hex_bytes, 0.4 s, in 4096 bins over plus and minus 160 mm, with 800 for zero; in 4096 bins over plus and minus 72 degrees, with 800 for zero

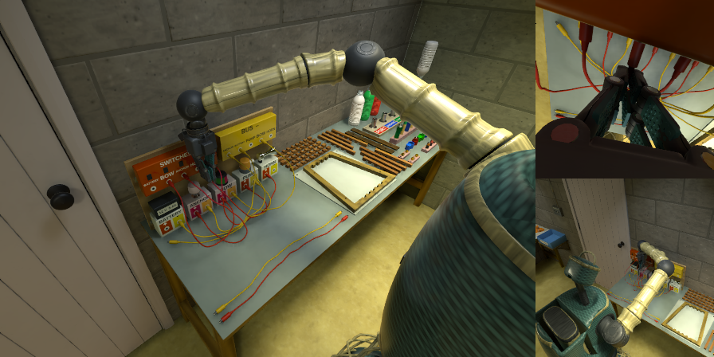R -193 549 702, 6 100 -7, 74 0 67, 5. Camera 762, 0 63 78, 100 -1 0

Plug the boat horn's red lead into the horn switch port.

8D67FC7F0800800800FFF
